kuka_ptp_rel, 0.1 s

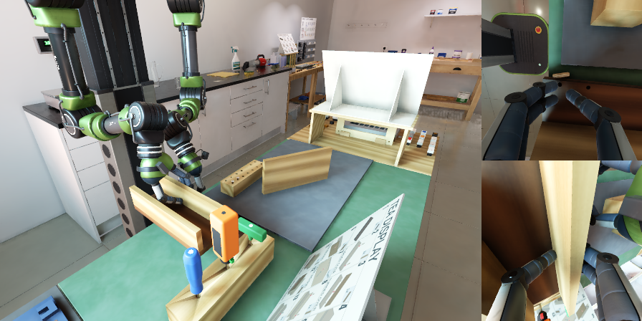R joints -5 -13 120 -18 -95 -80, 434 -175 116, 28 39 -88, 0 92 40, 13, tips 0 -15 145, 12 14 147, -12 15 147. L joints -54 -1 97 -31 -73 -126, 366 -81 44, -4 3 -100, 100 -4 -4, 11, tips 0 15 146, 12 -14 147, -12 -12 146. Torso joints 727. Base. Camera 932 -538 534, -55 70 -46, 79 61 -1

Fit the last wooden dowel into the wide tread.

R: GRIP(0.0)
L: PTP_REL {A1 0.00, A2 -0.08, A3 0.20, A4 0.02, A5 -0.10, A6 -0.06}
L: GRIP(11.9)
